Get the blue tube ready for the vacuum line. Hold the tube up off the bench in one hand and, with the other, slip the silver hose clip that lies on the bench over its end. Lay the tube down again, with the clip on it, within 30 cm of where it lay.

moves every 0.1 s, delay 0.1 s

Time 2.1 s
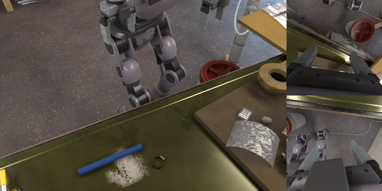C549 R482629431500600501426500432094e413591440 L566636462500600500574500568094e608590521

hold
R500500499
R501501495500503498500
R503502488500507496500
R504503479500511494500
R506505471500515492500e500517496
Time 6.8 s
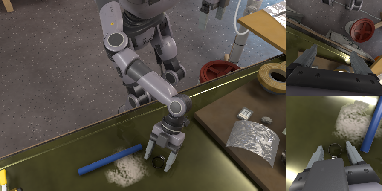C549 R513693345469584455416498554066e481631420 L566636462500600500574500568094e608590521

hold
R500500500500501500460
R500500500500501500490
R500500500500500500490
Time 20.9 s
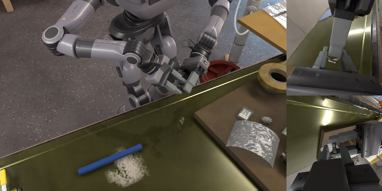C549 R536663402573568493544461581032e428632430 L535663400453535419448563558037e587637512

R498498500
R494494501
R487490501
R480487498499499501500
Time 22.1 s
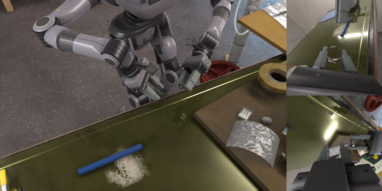C549 R513659389554584502529479594032e425624429 L537663403450530419441557558037e591641515

R477507477494488513500 L503499508500501506500
R477507477495488513500 L503500508500500506500
R477507477495488513500 L503500508499500507500
R477506477494488513500 L503499508499500507500
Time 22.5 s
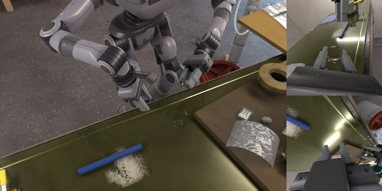C549 R504662380539592504516490598032e429625427 L538663406447526419437552558037e592644518

R477506477494488512503 L504500508500501506500
R476506477494487512500 L503499508500501506500
R476506476494487513510 L503500508500500506500
R477506476495488513500 L503499508500500507500
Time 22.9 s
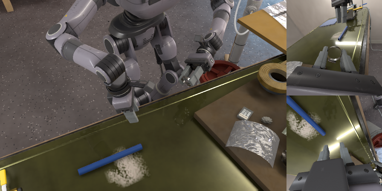C549 R493665369519598501495500600043e437625423 L540663410444520420432545558037e594650523

R477506476495488513508 L504499507500500507500
R477506476494488513500 L504500508500501506500
R477506476494488513500 L503500508500501506500
R478506477494488512500 L503499508500500507500
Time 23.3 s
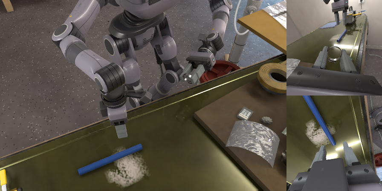C549 R484667360503600496479504598051e441624421 L541663413442515420429539559037e593653526

R479509478494488512500 L503499508499500507500
R482514481495489511500 L504499508499500506500
R487520485496491509503 L504500507500500506500
R491524490497494506500 L503499506500501505500
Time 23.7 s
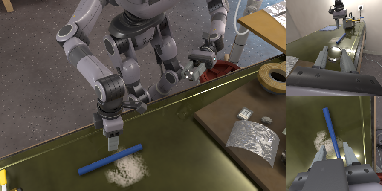C549 R475673350487598488460506592051e446624419 L543662417441508420425532558037e593659531

R494523494498496504500 L502499505500501504500
R497518497 L501500503500500503500
R499512499 L501500502
hold
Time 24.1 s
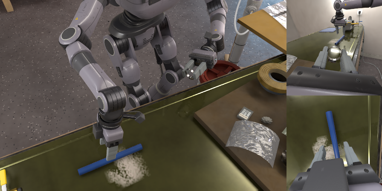C549 R473681349484598485457506590054e447626420 L544662418440505420424528559037e592661533

hold
hold
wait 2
R499502499
R499505498
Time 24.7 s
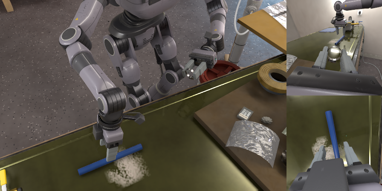C549 R473681349484598485457506590054e447626420 L544662418440506420424528559037e592661533

R498510498
R498513497
R497517497499499501500
R498519497
